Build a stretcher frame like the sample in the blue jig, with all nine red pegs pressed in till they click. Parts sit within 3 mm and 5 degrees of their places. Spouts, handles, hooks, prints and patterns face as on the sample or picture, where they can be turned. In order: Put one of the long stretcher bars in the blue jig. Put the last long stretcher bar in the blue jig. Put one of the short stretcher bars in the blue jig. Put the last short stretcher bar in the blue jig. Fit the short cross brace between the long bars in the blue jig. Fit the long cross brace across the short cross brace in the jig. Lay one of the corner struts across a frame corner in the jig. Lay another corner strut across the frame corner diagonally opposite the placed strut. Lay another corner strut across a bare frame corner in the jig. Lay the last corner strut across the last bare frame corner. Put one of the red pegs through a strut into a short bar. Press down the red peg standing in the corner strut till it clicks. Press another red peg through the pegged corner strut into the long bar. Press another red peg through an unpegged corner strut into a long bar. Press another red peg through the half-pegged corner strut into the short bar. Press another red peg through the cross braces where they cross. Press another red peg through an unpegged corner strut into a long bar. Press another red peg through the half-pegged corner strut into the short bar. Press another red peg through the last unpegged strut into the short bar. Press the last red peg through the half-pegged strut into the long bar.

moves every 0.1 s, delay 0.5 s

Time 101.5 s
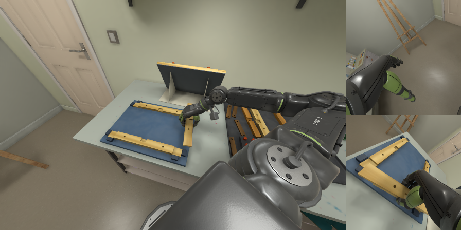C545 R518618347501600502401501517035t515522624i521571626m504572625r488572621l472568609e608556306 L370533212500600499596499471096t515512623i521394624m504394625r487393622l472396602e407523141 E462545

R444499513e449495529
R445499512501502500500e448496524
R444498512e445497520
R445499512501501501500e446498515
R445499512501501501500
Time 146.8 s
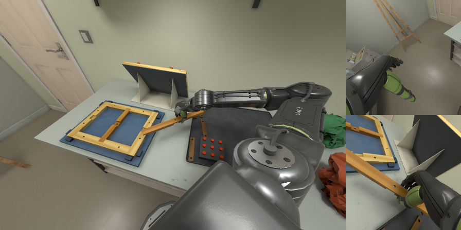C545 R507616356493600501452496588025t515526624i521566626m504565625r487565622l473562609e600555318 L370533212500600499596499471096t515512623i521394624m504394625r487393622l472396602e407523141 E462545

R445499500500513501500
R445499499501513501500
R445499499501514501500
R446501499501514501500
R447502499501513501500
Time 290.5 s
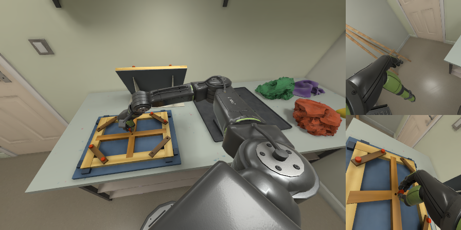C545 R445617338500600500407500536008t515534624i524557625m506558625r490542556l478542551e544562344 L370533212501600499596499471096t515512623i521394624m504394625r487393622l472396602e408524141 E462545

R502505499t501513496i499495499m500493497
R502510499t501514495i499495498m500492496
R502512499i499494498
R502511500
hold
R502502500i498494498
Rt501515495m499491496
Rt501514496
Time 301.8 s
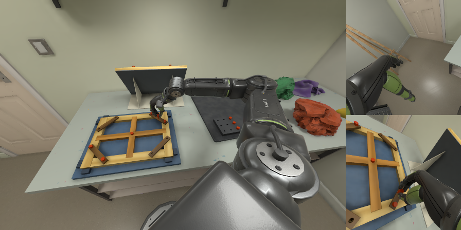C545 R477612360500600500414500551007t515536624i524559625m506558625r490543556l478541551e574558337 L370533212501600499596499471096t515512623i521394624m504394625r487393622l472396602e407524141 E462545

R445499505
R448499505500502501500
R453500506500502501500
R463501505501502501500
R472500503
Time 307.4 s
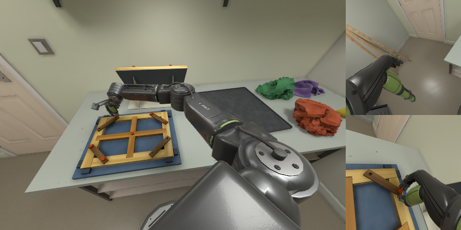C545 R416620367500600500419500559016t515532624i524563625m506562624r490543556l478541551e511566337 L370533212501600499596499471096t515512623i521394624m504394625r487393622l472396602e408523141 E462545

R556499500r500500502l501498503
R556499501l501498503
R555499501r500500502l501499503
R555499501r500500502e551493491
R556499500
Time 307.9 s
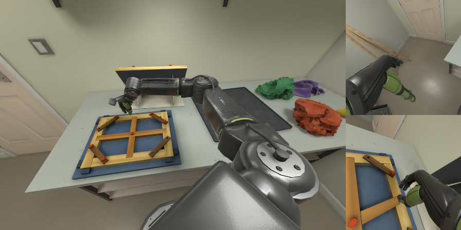C545 R438614368500600500420500559019t515530624i524564625m506564625r490541561l478540555e532562343 L370533212501600499596499471096t515512623i521394624m504394625r487393622l472396602e408524141 E462545

R556499500r500500502l500501501
R555500500
R555499501r500499501
R555499501
R555500501
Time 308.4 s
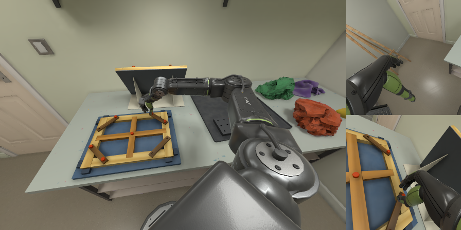C545 R467614368500600500420500559020t515530624i524564626m506564625r490541564l479538558e560561341 L370533212501600499596499471096t515512623i521394624m504394625r487393622l472396602e407524141 E462545

R555500500
R554499501
R554499501
R555499501
R555499501
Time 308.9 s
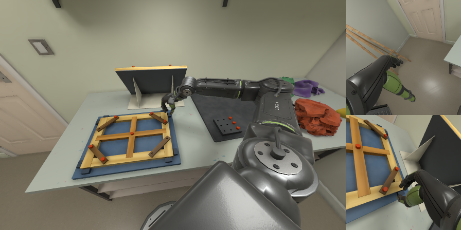C545 R497615369500600500419500559020t515529624i523564626m506564625r490540566l479539559e586558330 L370533212501600499596499471096t515512623i521394624m504394625r487393622l472396602e407524141 E462545

R554500501e522495468
R554500500
R554500501
R555500501
R554500501500500499500
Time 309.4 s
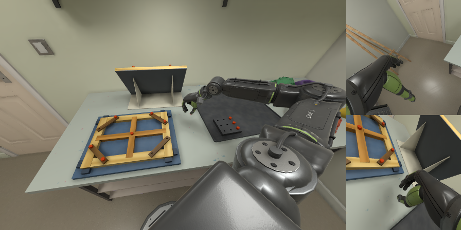C545 R526614369499600500420499559020t515529624i523564626m506564625r490540566l479539559e604553313 L370533212501600499596499471096t515512623i521394624m504394625r487393622l472396602e407524141 E462545

R553503500
R552506501
R548509501
R542510501
R533509501
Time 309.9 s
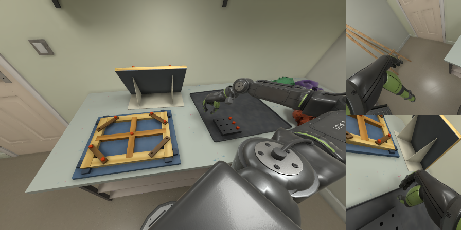C545 R555615370499600500420499560020t515529624i523564626m506564625r490540566l479539559e613550296 L370533212500600499596499471096t515512623i521394624m504394625r487393622l472396602e407524141 E462545

R525507501
R517505500
R512504500
R508502501
R504501501499501500500
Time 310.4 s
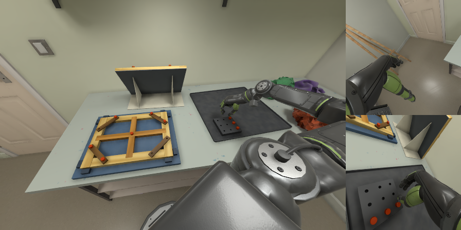C545 R581619370499600500420499560020t515529624i523564626m506564625r490540566l479539559e616552287 L370533212500600500596499471096t515512623i521394624m504394625r487393622l472396602e407524141 E462545

R501500500
hold
hold
R499499501
hold
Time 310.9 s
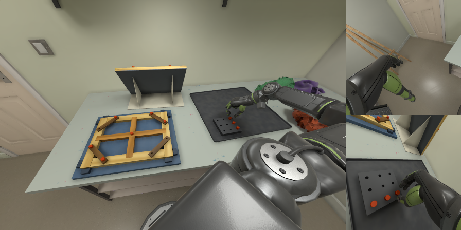C545 R589621370500600500420499560020t515529624i523564626m506564625r490540566l479539559e617553287 L370533212500600500596499471096t515512623i521394624m504394625r487393622l472396602e407524141 E462545

hold
hold
hold
hold
hold
R497500501
R496500501
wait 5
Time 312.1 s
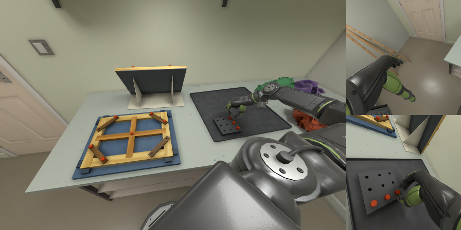C545 R589621370499600500420500560020t515529624i523564626m506564625r490540566l479539559e616553287 L370533212500600499596499471096t515512623i521394624m504394625r487393622l472396602e407524141 E462545

R499502500
R499506500
R499510500
R499512501
R499510501
R498506500t500505500i500494500m500495500
R499503500
Ri500494500m500495500
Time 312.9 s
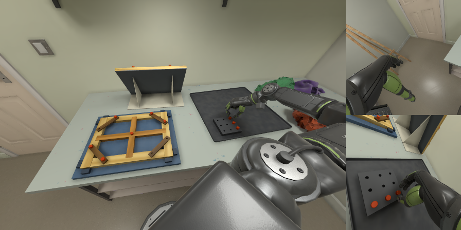C545 R588623370500600500420500560020t515529624i523564626m506564625r490540566l479539559e616554287 L370533212500600499596499471096t515512623i521394624m504394625r487393622l472396602e407524141 E462545

Rt500504500i500494500m500495500
Rt500499500i500499500m500497500
Rt500505498i499497498m500498498
Rt501511496i499495497m500496497r500500498l500500498
R499500500t502516495i499493497m500495497r500500497
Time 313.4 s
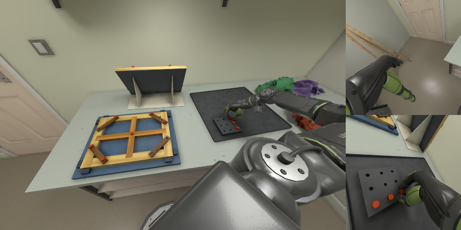C545 R588627370499600500420500560013t515533624i524560626m506561625r490540566l479539559e616555288 L370533212500600499596499471096t515512623i521394624m504394625r487393622l472396602e407524141 E462545

Rt501514496l501500497
R499498501m499494498r500500497
R499493501t501512496r500500497l501501498
R498487500l500500498
R490479499r500500497l500500498e502498494
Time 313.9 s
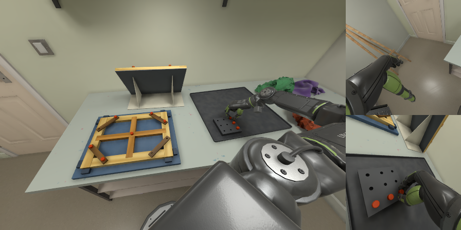C545 R588628370500600500420500560009t515534624i524557625m506559625r490540565l479539559e616555288 L370533212500600499596499471096t515512623i521394624m504394625r487393622l472396602e407524141 E462545

R480474498
R465475497m500493497r500501497l500501498
R452480495
R444485494500499500500
R442489494r499501499l500501498
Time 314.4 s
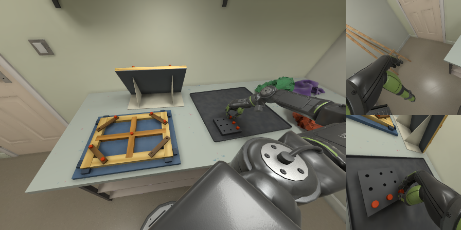C545 R588625370500600500420500560007t515536624i524557625m506559625r491540561l479540555e616554288 L370533212500600499596499471096t515512623i521394624m504394625r487393622l472396602e407524141 E462545

R442493494
R443496493
R443498493r500501499
R442499494
R442500494
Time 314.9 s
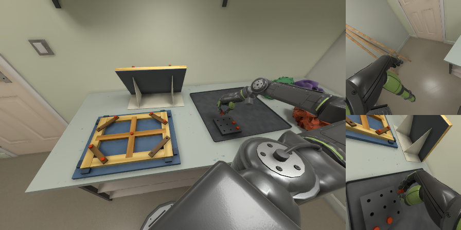C545 R569614368500600500420500560007t515536624i524557625m506558625r491541558l479541552e616550288 L370533212500600499596499471096t515512623i521394624m504394625r487393622l472396602e407524141 E462545

R442500494
R443499493
R443499493
R443500493
R443500493
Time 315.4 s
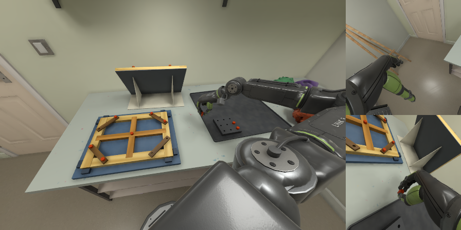C545 R539612364500600500419500559007t515536624i524557625m506558625r490542556l478541551e612548300 L370533212500600499596499471096t515512623i521394624m504394625r487393622l472396602e407524141 E462545

R443499493e459511537
R443499494501500501500
R444499494
R444500492
R444500492
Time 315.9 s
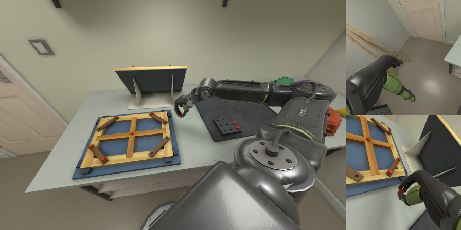C545 R508612360500600499420501559007t515536624i524557625m506558625r490542556l478541551e599555319 L370533212500600499596499471096t515512623i521394624m504394625r487393622l472396602e407524141 E462545

R444499493
R444499493e444505515
R444499493e443502511
R444499493
R444500492
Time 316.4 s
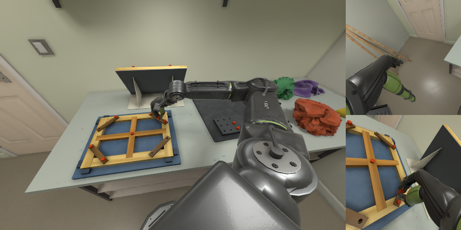C545 R478612356500600500419500559007t515536624i524557625m506558625r490542556l478541551e575561336 L370533212500600499596499471096t515512623i521394624m504394625r487393622l472396602e407524141 E462545

R445499492
R445499492
R445499493e443499489
R446499493e444498485
R450499494e448499482
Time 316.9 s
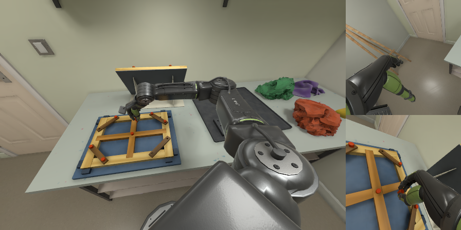C545 R448612352500600500419500559007t515536624i524557625m506558625r490542556l478541551e545564343 L370533212501600499596499471096t515512623i521394624m504394625r487393622l472396602e407524141 E462545

R455500494e453500480
R464500495e462499481
R473500496e471497484
R482500498e480498488
R489502499e485503490
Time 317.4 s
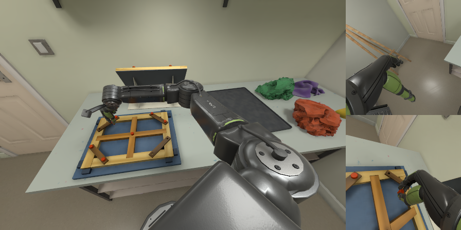C545 R418613348501600500420501559007t515536624i524557625m506558625r490542556l478541551e515565339 L370534212501600499596499471096t515512623i521394624m504394625r487393622l472396602e408524141 E462545

R495503500e492504494
R499503500e497501498
R502502501e500501500
Rt500511496m500493496r500501499
hold
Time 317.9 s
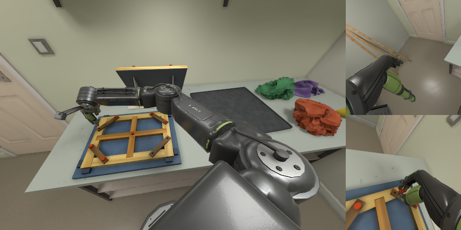C545 R399613346500600500419500559007t515536624i524557625m506558625r490542556l478541551e497563330 L370533212501600499596499471096t515512623i521394624m504394625r487393622l472396602e408523141 E462545

hold
hold
hold
R502499499
R504498499
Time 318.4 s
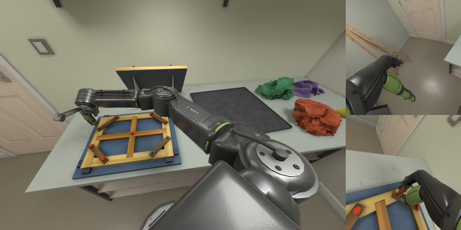C545 R398614346500600500419500559007t515535624i524557625m506558625r490542556l478541551e495565329 L370533212501600499596499471096t515512623i521394624m504394625r487393622l472396602e408523141 E462545

hold
hold
hold
hold
hold
hold
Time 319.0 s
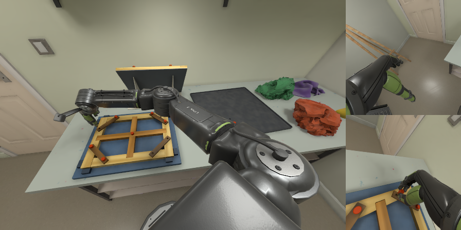C545 R398615345500600500419500559007t515535624i524557625m506558624r490543556l478541551e496565329 L370533212501600499596499471096t515512623i521394624m504394625r487393622l472396602e408524141 E462545

R502504499t500518493i498491497m500491496r499500500
R503510499t501520492i497490496
R503512500t501520492m500490495
R502510500
R502505500500500500500
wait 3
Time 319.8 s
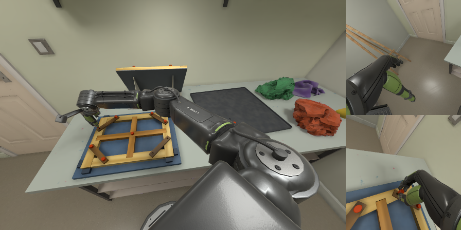C545 R399617345500600500419500559007t515536623i524557625m506558625r490543556l478541551e496566329 L370533212501600499596499471096t515512623i521394624m504394625r487393622l472396602e408524141 E462545

R501500500
R500501500
R500503500
R501507500
R502510500
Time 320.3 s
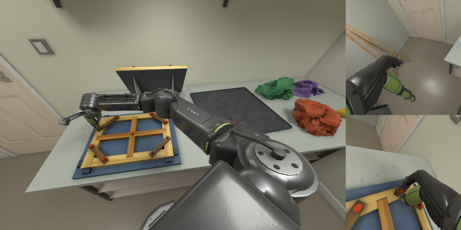C545 R399619345500600500419500559007t515536623i523557625m506558625r489543556l478541551e496567329 L370533212501600499596499471096t515512623i521394624m504394625r487393622l472396602e408524141 E462545

R503514500
R503514500
R504517501
Rt503520492m499490496
R503513501
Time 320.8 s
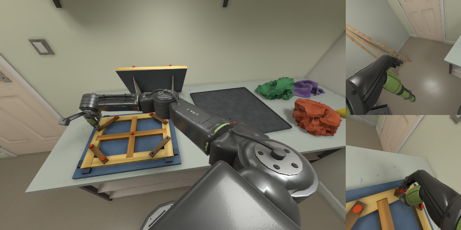C545 R398620346500600500419500559007t514536623i523557625m506559625r489543556l478541551e496568329 L370533212501600499596499471096t515512623i521394624m504394625r487393622l472396602e408524141 E462545

hold
hold
R503509501t502511497i500495498m500495498
R503505501t500499500i500499500m501500500
R503503501t500498500i500502500m500502500
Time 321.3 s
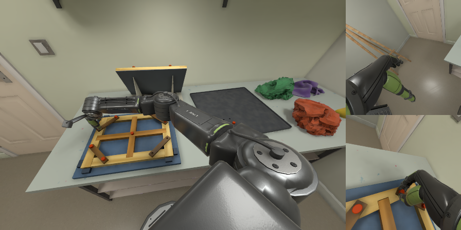C545 R398623346498600501419498559007t514536623i523556624m506558624r489543556l478541551e495570329 L370533212500600500596499471096t515512623i521394624m504394625r487393622l472396602e407524142 E462545

R502500501t500496500i499504500m500504500
R503494501
R504488501
R513481501500499500500
R525480501500498500500i500501500e523490517
R540485503500496500500i501502500m500501500r501497503l501498503e538493523
R551492504500495500500t500499501i501503501m501501501r500498506l500498505e549497524
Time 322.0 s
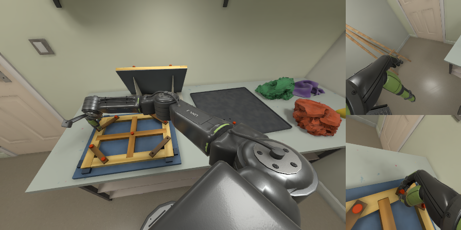C545 R399623346500600500419500559011t514533623i523558624m506560624r489543556l478541551e496569329 L370533212501600499596499471096t515512623i521394624m504394625r487393622l472396602e408523141 E462545

R557496504499494500500m501502501r500499504l500499504e556498522
R558497504499494500500t501499501r500500506l500499505
R557498504500494500500
R557498504500494500500r500500504l501500504
R557499504499495499500r500500502l501500502
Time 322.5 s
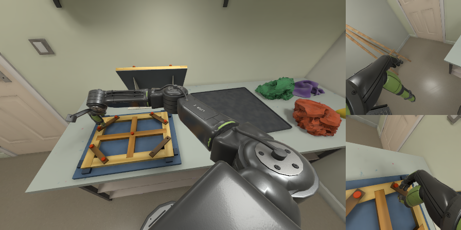C545 R409616347500600500418500557016t514531623i523561625m506562624r490542556l478541551e507566335 L370533212501600499596499471096t515512623i521394624m504394625r487393622l472396602e408524141 E462545

R558499504499495499500
R558499504499494500500r500500501e558492494
R557500504500494500500
R557500504500494500500
R557500504499495499500
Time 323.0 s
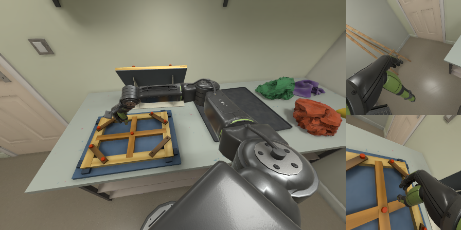C545 R438614349499600501412499548019t515530625i523564625m506564625r490540564l478539558e537565343 L370533212501600499596499471096t515512623i521394624m504394625r487393622l472396602e408523141 E462545

R557499505499495499500
R556499504500494500500
R556499504500494500500
R557500504499495499500
R557500504499495499500
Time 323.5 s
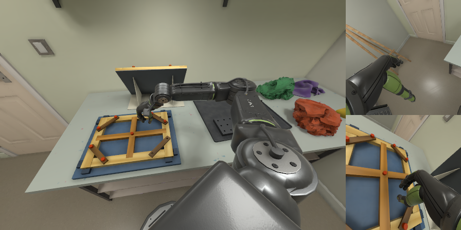C545 R468615351500600500408499539019t515530625i523564625m506564625r490540566l479539560e568563339 L370533212501600499596499471096t515512623i521394624m504394625r487393622l472396602e407524141 E462545

R556500504500494500500
R556499505500494500500
R556499505500494499500
R556499504500494499500e521492469
R556500504499494500500
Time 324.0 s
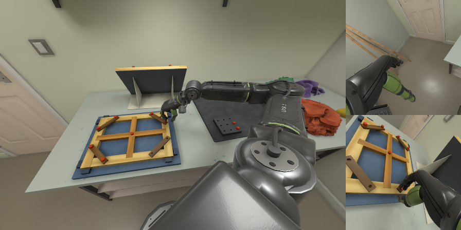C545 R498615353500600500405500530019t515530625i523564625m506564625r490540566l479539560e593557324 L370533212501600500596499471096t515512623i521394624m504394625r487393622l472396602e407524141 E462545

R555500505499494500500
R555500505500494499500
R556500504500494499500
R556501504500494499500
R555503504500494500500
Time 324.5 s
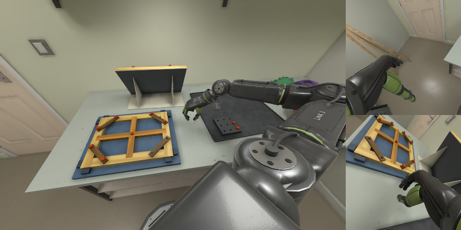C545 R528614356500600500402500520019t515530625i523564625m506564625r490540566l479539560e608550306 L370533212501600500596499471096t515512623i521394624m504394625r487393622l472396602e407524141 E462545

R554506504500495500500
R550509504499495499500
R544510504499495499500
R535509504500496499500
R527507503500497499500
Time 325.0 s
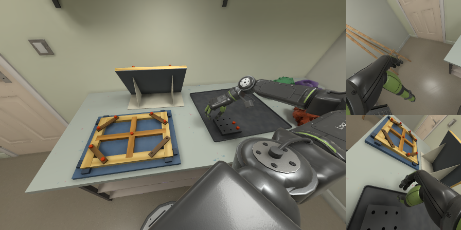C545 R558615358500600500400500510019t515530625i523564625m506564625r490540566l479539560e614548294 L370533212500600500596499471096t515512623i521394624m504394625r487393622l472396602e407524141 E462545

R519505501500498499500
R513503501
R508501501500499500500
R504501501
hold
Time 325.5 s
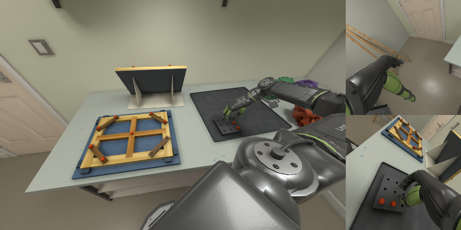C545 R584619360499600500400499501019t515530625i523564625m506564625r490540566l479539560e614550293 L370533212500600500596499471096t515512623i521394624m504394625r487393622l472396602e407524141 E462545

R500500501500500499500
R499499500
hold
hold
hold
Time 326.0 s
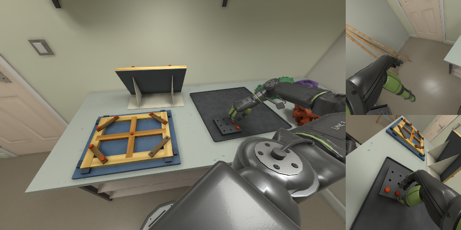C545 R591621361499600500400499499019t515530625i523564625m506564625r490540566l479539560e614550295 L370533212500600500596499471096t515512623i521394624m504394625r487393622l472396602e407524141 E462545

hold
R498499501
R497499501
hold
hold
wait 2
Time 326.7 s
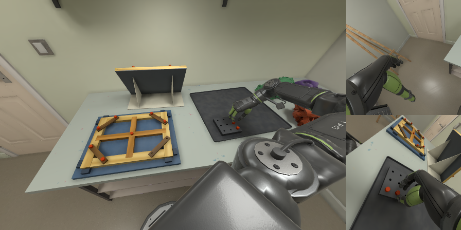C545 R591621361500600500400500499019t515530625i523564625m506564625r490540566l479539560e614550295 L370533212500600499596499471096t515512623i521394624m504394625r487393622l472396602e407524141 E462545

hold
R499503500
R499507500
R499510500
R500513500
R500510500
R499506500t500506500i500495500m500495500
hold
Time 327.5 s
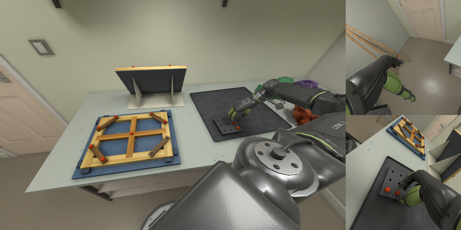C545 R590622361500600500400500499019t515530625i523564625m506564625r490540566l479539560e614550295 L370533212500600499596499471096t515512623i521394624m504394625r487393622l472396602e407524141 E462545

R499501500i500494500m500495500
Rt500503500i500494500
Rt500500499i500494500m500500499
Rt500506498i500498499m500497499
Rt501512496i499497498m499495498r500500497l500500498
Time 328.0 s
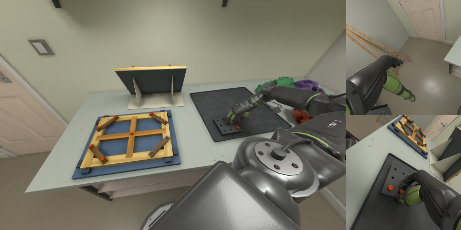C545 R591627360500600500400500499014t515532625i524562626m507562625r490540566l479539560e613551296 L370533212500600499596499471096t515512623i521394624m504394625r487393622l472396602e407524141 E462545

Rl501500497
Ri499496498r500500497
R499499501m500495498r500500497l501501497
R499494501i499495498r500500497
R498487500t501510497r500500497l500500498
